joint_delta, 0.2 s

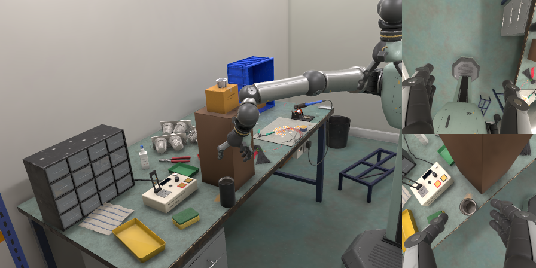R joints 105 9 133 23 63 75 73, 693 -498 239, -13 -48 -87, -86 50 -14, 81, tips 0 -50 145, 23 48 147, 0 48 147, -23 48 147. L joints 162 -16 -142 66 -65 91 -114, 485 -30 516, 0 0 -100, 0 -100 0, 126, tips 0 76 145, 23 -74 147, 0 -74 147, -23 -74 147. Torso joints 657. Camera 1613 308 870, -63 -67 -40, -69 71 -10

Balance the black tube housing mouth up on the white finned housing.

R460498482489464466449501t500500500i500500500m500500500r500500500 L501500500501500500500500
